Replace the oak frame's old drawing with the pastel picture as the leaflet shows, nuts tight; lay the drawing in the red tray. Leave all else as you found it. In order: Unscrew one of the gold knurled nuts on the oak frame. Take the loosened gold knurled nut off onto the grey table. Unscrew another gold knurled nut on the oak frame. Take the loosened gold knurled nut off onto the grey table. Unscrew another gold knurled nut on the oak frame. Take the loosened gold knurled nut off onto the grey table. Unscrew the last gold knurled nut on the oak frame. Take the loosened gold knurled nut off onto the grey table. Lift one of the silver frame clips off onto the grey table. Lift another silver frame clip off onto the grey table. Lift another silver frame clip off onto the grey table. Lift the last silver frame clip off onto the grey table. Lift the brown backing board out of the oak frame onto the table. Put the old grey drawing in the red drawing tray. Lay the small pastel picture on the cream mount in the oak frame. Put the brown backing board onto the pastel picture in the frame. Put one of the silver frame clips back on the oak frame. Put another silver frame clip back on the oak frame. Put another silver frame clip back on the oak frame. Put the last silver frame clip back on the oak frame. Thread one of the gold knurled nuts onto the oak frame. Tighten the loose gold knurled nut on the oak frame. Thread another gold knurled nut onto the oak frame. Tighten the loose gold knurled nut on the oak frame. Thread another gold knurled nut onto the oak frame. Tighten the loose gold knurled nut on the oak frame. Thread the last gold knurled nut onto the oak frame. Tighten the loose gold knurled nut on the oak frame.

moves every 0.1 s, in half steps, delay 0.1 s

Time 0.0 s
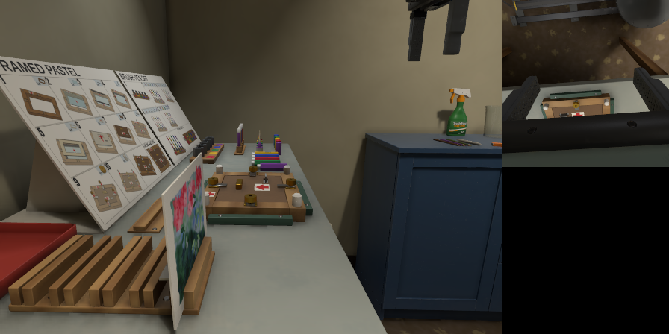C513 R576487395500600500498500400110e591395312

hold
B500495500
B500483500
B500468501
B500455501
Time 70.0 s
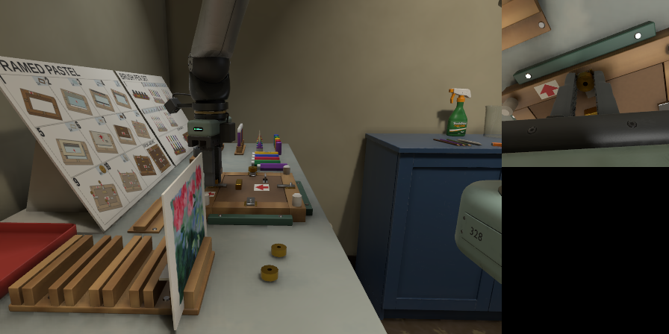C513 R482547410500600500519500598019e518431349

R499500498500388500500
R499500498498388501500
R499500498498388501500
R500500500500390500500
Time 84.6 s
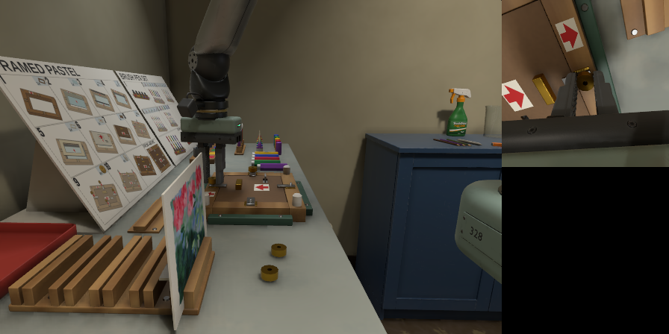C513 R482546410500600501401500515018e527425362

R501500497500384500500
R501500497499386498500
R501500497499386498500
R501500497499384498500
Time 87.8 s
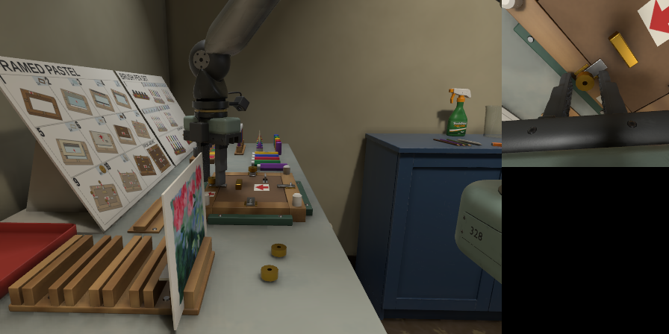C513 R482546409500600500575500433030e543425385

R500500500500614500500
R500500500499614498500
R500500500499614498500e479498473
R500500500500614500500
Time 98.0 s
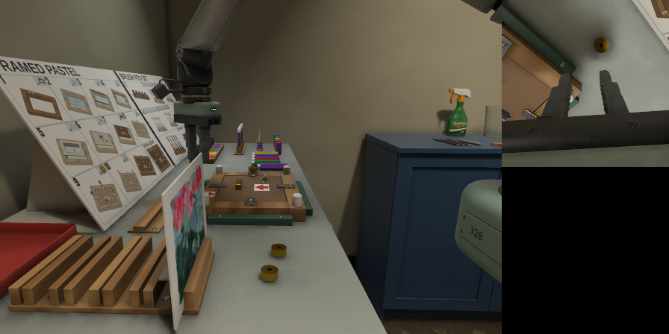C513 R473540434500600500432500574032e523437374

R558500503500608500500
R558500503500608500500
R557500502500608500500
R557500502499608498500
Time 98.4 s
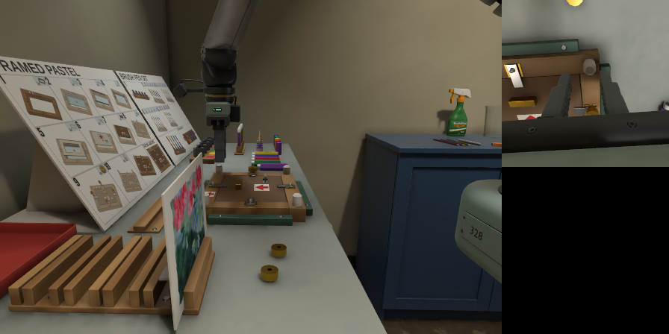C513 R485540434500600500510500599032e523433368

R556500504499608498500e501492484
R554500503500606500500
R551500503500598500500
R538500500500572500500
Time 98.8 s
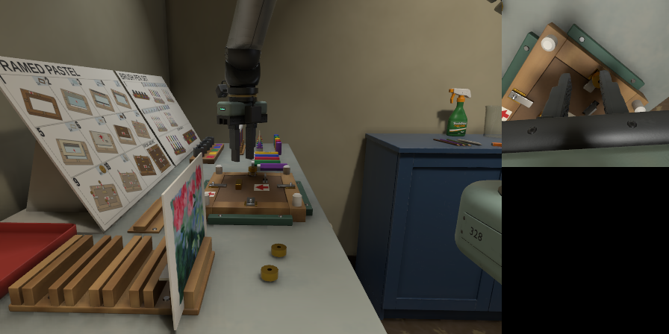C513 R498540435500600500580500560032e523431364

R525500500499546498500e481512481
R512500501501522497500e479516482
R500502500502506499500e491508491
R501500502
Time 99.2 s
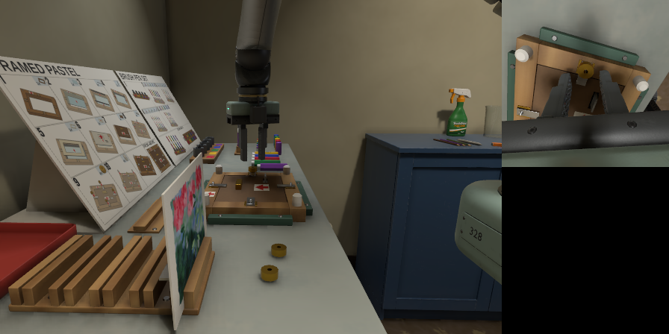C513 R502540435500600500594500533032e520432361

hold
R500502500
R500516500
R500532500
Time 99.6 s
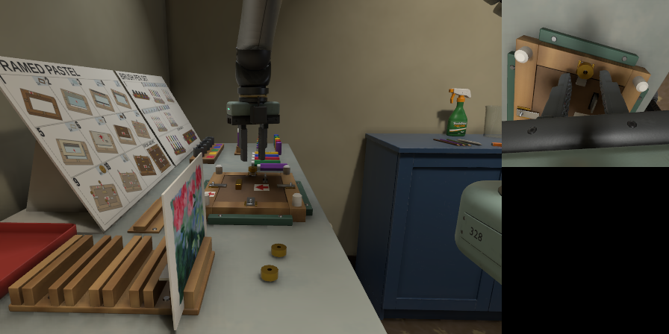C513 R502540435500600500594500533032e520433360

R500534500
R500524500
R500512500
hold
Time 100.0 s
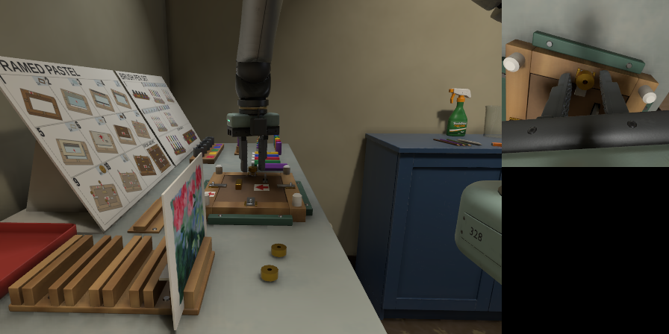C513 R502547435500600500594500533032e518436362

R500500500
R500500500500500500468
hold
hold
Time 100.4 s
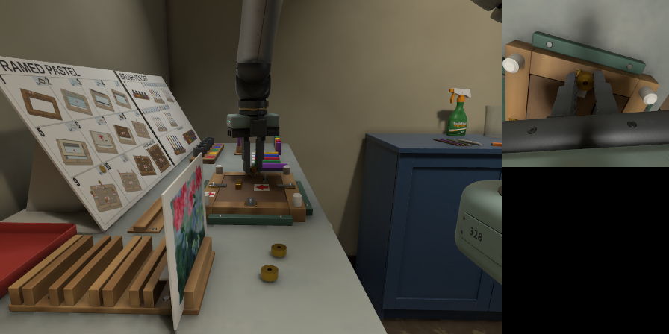C513 R502547435500600500594500533019e518436362

hold
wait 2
R500500500500452500500
R500500500500404500500
R500500500498388501500
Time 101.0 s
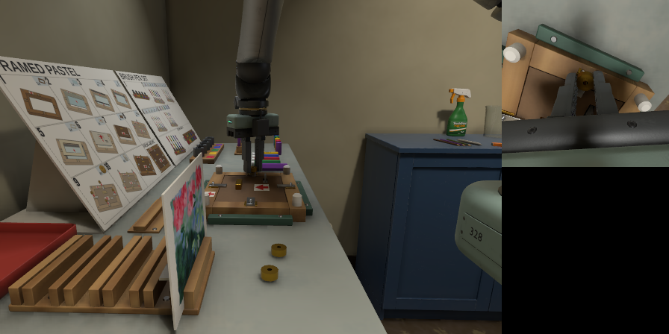C513 R502547435500600500583500556018e519435363

R500500500497388499500
R500500500500388500500
R498500501500388500500
R499500498498388501500
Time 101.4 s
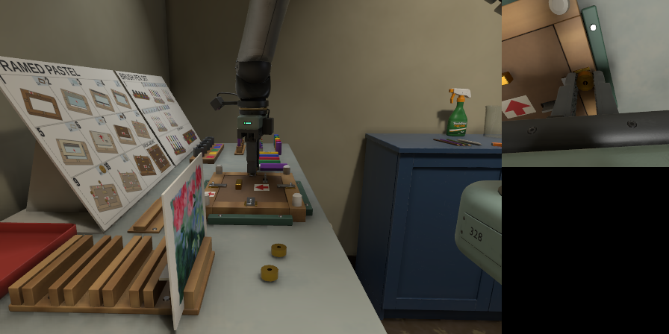C513 R503547435500600500510500599018e526431369

R499500498498388501500
R499500498498388501500
R499500498498388501500
R499500498498390501500
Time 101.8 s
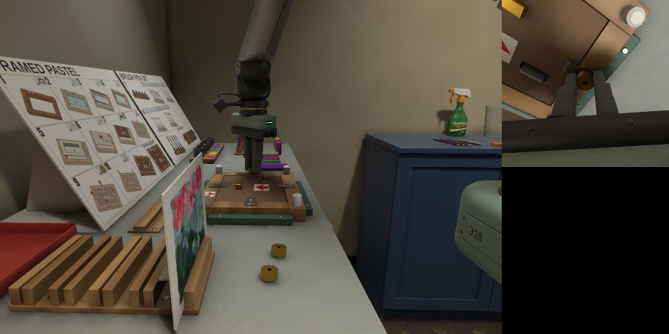C513 R502547435500600500431500572018e532428375

R499500498500388500500
R499500498500388500500
R501500497497388499500
R501500497497388499500e535496532
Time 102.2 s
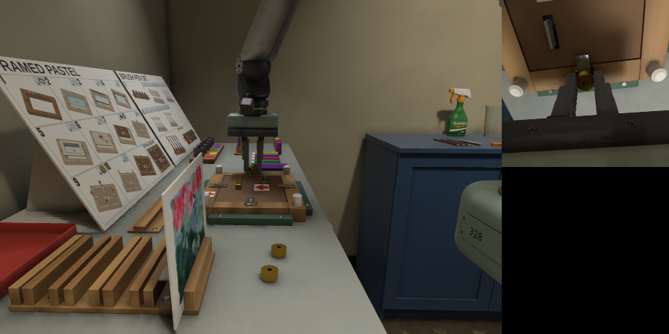C513 R502547436500600501400500495018e539426380

R501500497500388500500
R501500497500388500500
R501500497499390498500
R501500497499390498500
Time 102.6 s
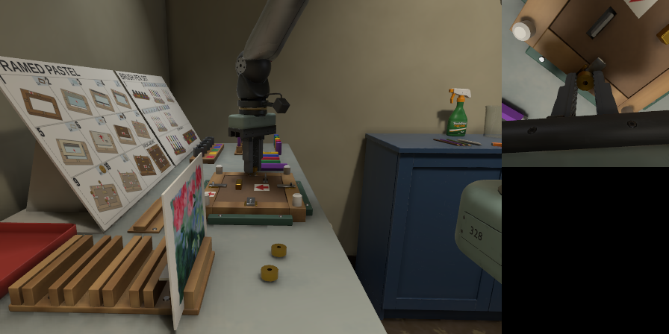C513 R502547435500600501440500420018e546425387

R501500497499388498500
R502500499499388498500
R502500499498388501500
R500500500498390501500
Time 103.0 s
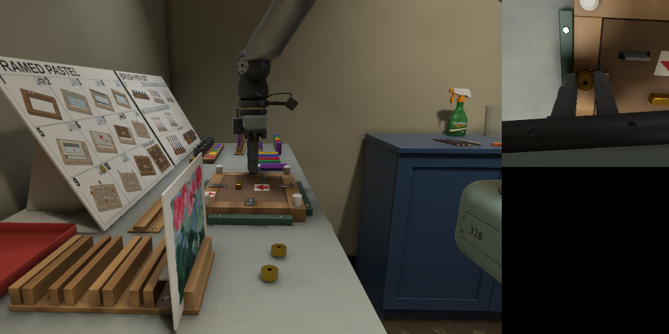C513 R502546435500600500522500402018e553426392

R500500500500390500500e535514532
R500500500500388500500
R500500500500388500500
R500500500500388500500
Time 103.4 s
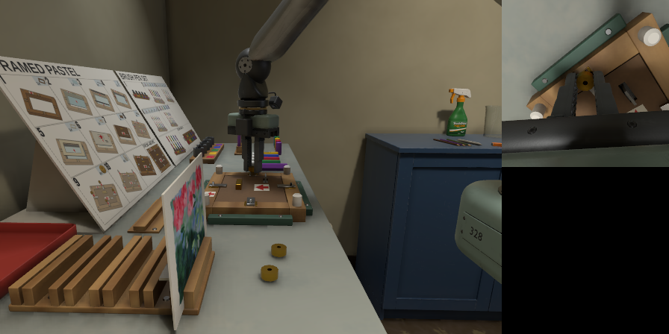C513 R502546435500600500588500453018e560428399

R500500500500388500500
R500500500500390500500
R500500500500394500500
R500500500500414500500
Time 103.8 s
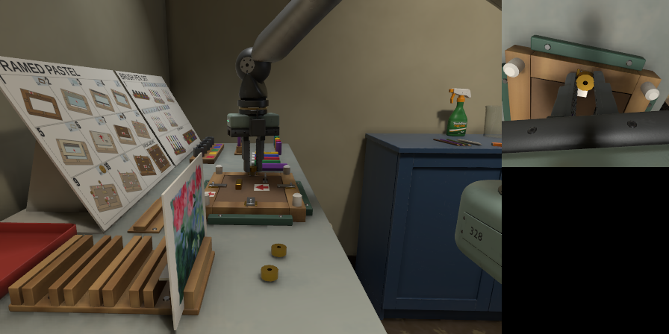C513 R502546435500600500593500536018e567432404

R500500500500440500512
R500500500500470500500
hold
hold
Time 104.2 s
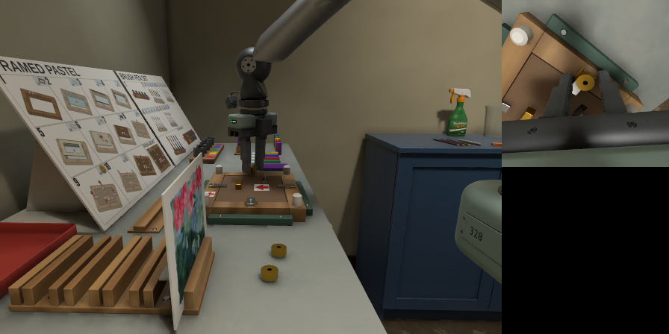C513 R502546435500600500573500568030e570434407

R500500500500508500500
R500500500500550500500
R500500500500594500500e480486483
R500500500500612500500
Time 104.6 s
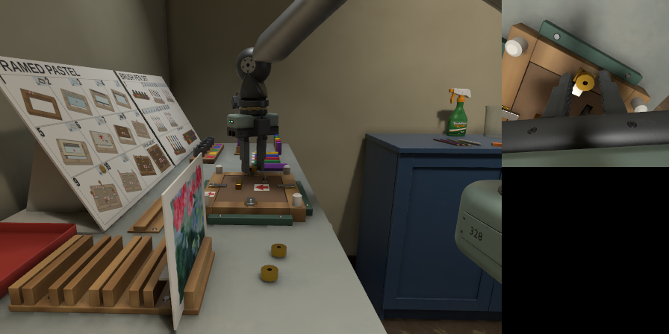C513 R502546435500600500589500546030e569433406

R500500500500614500500
R497500499500614500500
R500500500500614500500
R501500502500616500500
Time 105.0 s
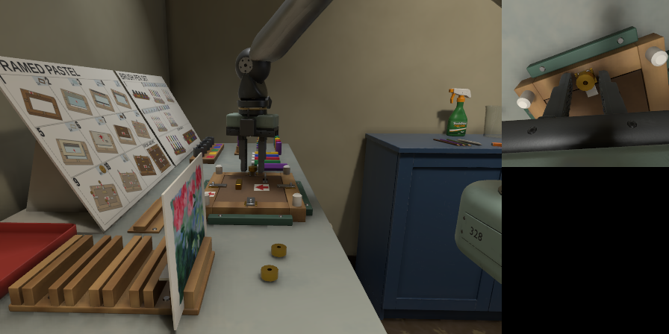C513 R502547435500600500592500461030e562430401

R500500500500616500500
R500500500500614500500
R500498500500614500500
R500500500500614500500
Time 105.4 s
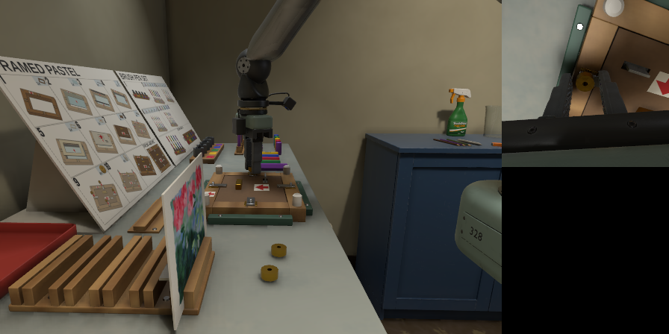C513 R502546435500600500527500404030e555427394

R500500500500614500500
R500500500500616500500
R500500500500614500500
R500500500500614500500e473500478
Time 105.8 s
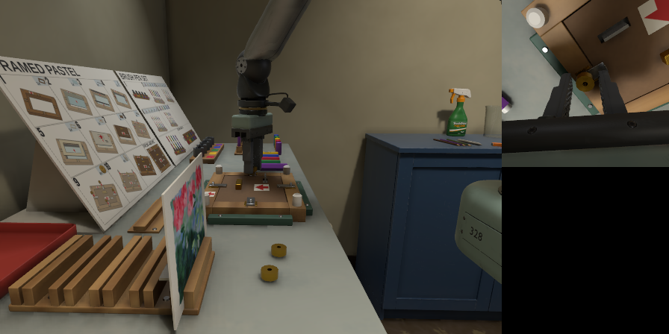C513 R502546435500600500442500418030e548425388

R500500500500614500500
R500500500500614500500
R499500498500614500500
R500500500500614500500
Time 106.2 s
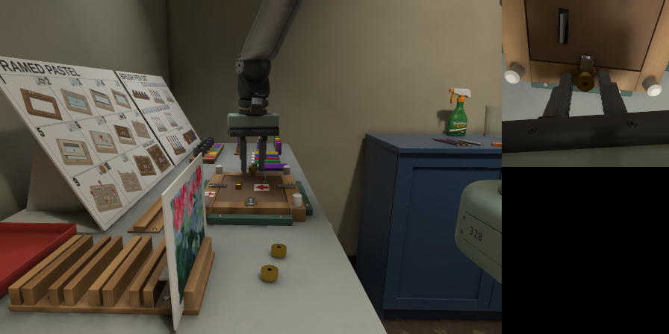C513 R502546435500600500400500493030e541425382

R500500500500614500500
R500500500500616500500
R502500499500614500500
R500500500500614500500
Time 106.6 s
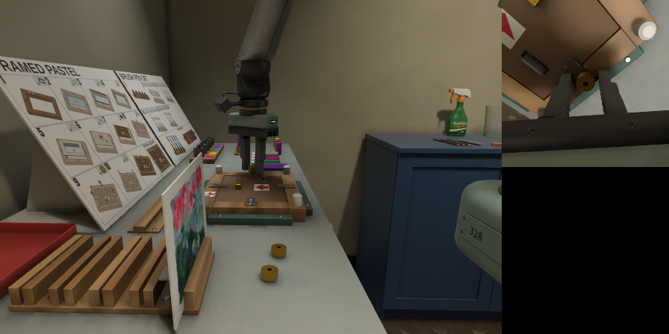C513 R502546435500600500432500573030e534427376

R500500500500614500500
R500500500500614500500
R500502500500614500500e473516478
R500500500500616500500
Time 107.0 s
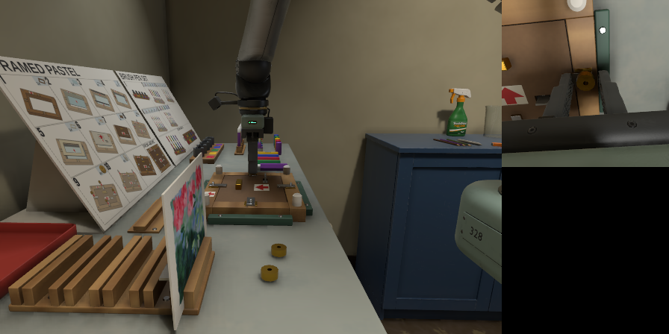C513 R502546435500600500514500599030e527430370

R500500500500610500500
R499500498500586500500
R500502500502560499470
R501500502502532499500
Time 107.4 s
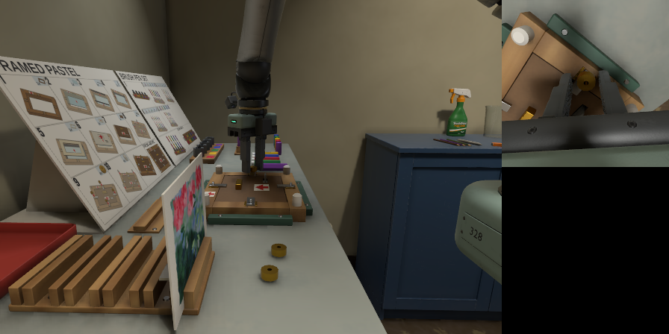C513 R502546435500600500577500564030e521434365

R500500500
hold
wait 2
R500500500500450500500
R500500500500402500500
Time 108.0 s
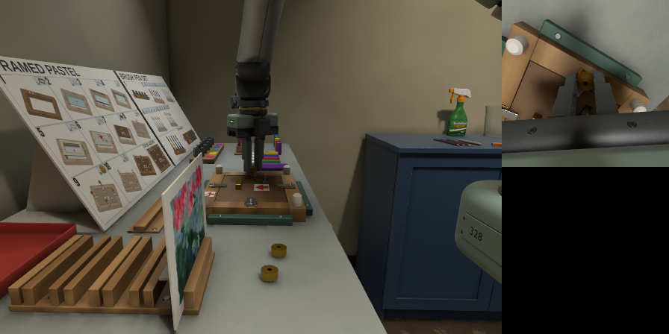C513 R502546435500600500582500557019e520434364

R500500500498386501500
R500500500498386501500
R500500500500384500500
R499500498500384500500
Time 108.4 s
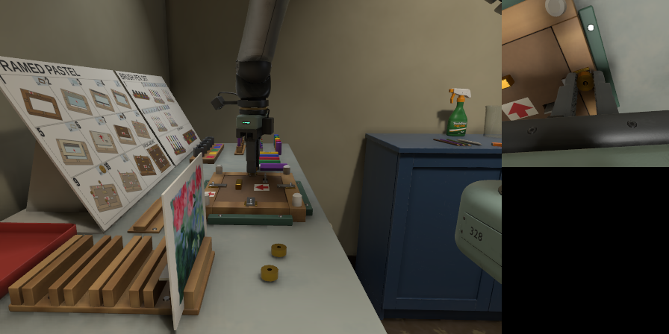C513 R502546435500600500515500599018e526430369

R499500498500386500500
R499500498500386500500
R499500498497386499500
R499500498497386499500
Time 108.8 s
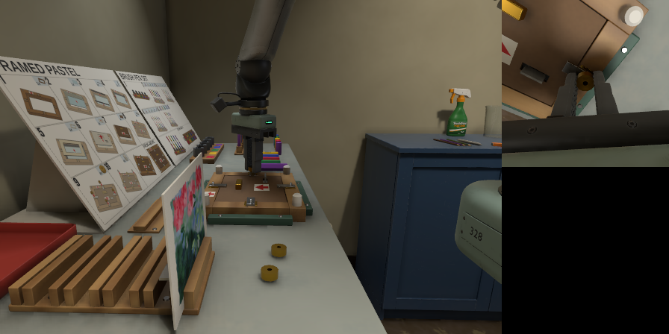C513 R502546435500600501432499574018e533427375

R499500498498386501500e537492532
R499500498500384500500
R501500497500384500500
R501500497498386501500
